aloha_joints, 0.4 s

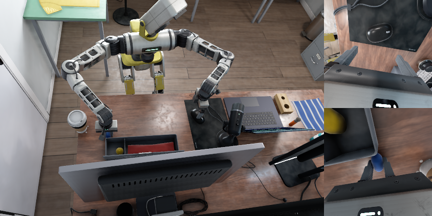R joints 107 55 -116 88 -82 75 -140, 499 -330 19, 7 -1 -100, -15 -99 0, 28. L joints 100 38 -85 87 98 -101 -49, 488 183 132, 0 0 -100, 99 -17 0, 110. Torso joints 282. Base. Camera 1010 -309 1216, -45 23 -86, 26 96 12
[1.752, 0.660, -1.491, 1.522, 1.709, -1.764, -0.856, 1.00, 1.863, 0.954, -2.021, 1.544, -1.439, 1.315, -2.446, 0.25, 0.282, 0.000, 0.000, 0.000]

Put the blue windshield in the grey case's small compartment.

[1.752, 0.660, -1.491, 1.522, 1.709, -1.764, -0.856, 1.00, 1.963, 0.948, -1.961, 1.529, -1.387, 1.463, -2.456, 0.24, 0.282, 0.000, 0.000, 0.000]
